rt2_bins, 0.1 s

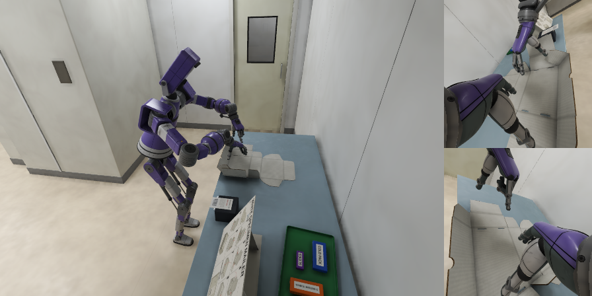R 470 -32 113, 1 0 -100, 71 70 0, 96, tips 15 -13 123, 21 106 124, 4 106 125, -13 107 122. L 452 153 133, 5 -5 -100, -64 77 -7, 71, tips 15 13 123, 15 -103 125, 6 -44 74, -10 -40 66. Base. Camera 675 -1299 995, -19 82 -54, 98 20 -4

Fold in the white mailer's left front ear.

0 128 128 128 128 128 128 13 128 134 128 128 124 129 128 123 128 128 124 128 122 128 122 126 126 133 100 128 122 129 128 132 129 128 128 128 128 128 128 128 128 128
